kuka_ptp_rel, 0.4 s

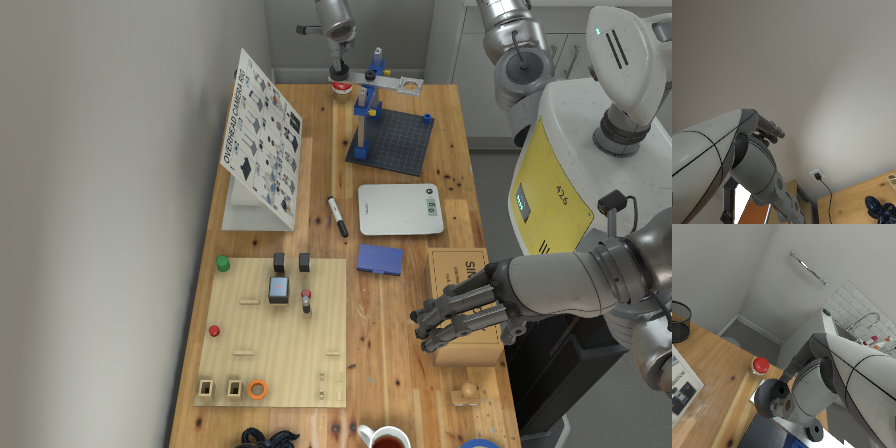R joints 71 109 -97 97 -109 79 -63, 368 -698 253, -3 2 -100, -32 -95 -1, 13, tips 15 28 134, 17 65 135, 7 48 68, -11 46 60. L joints 63 107 4 133 -87 87 -122, 385 287 658, 49 3 -87, -87 -1 -49, 104, tips 9 10 133, 25 -112 135, 6 -113 135, -11 -113 131. Torso joints 923. Base. Camera 571 541 1229, -9 -58 -81, -99 16 0

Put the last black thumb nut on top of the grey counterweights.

R: PTP_REL {A1 -0.35, A2 -9.00, A3 -2.03, A4 -18.45, A5 18.73, A6 15.53, A7 25.45}
R: GRIP(0.0)
R: SET_thumb({thumb_x 0.0, thumb_y 0.8, thumb_z -1.0})
L: PTP_REL {A1 -0.31, A2 -0.32, A3 0.44, A4 0.12, A5 -0.15, A6 0.31, A7 0.11}
SET_torso({t1 0.9})
